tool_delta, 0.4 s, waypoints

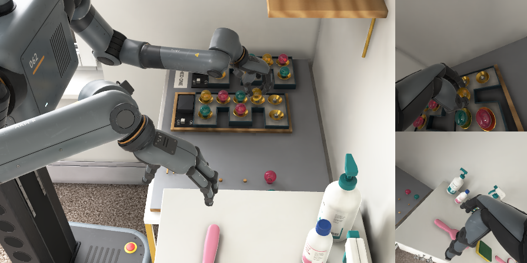R -53 688 540, -1 100 -1, 99 1 -15, 96, tips 17 -13 122, 29 106 123, 6 107 125, -18 107 121. L 155 970 1110, 0 100 -1, -93 -1 -36, 24, tips 16 -27 123, 25 -67 125, 6 -68 124, -14 -43 56. Camera 1850, -2 72 70, 100 3 0

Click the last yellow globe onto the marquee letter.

R500500500t500500500i500500500m500500500r500500500 L468480508500500489485t502485496i499508498m500507497r500501500
